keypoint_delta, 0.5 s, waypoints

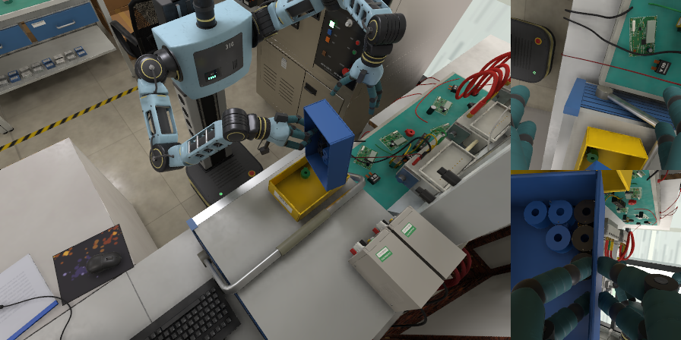R 159 588 479, 94 32 14, -20 15 97, 0, tips 19 -7 129, 19 7 130, -19 7 130, -19 -6 130. L 316 586 623, 0 100 0, 80 1 -60, 112, tips 19 66 131, 19 -66 131, -19 -66 131, -19 66 131. Camera 976, 1 85 52, 100 -1 0

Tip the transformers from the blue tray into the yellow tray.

R489535488511433510512427510t500520489i500466474m500466475r500535471 L500500500500499500500500500t500500500i500500500m500500500r500500500
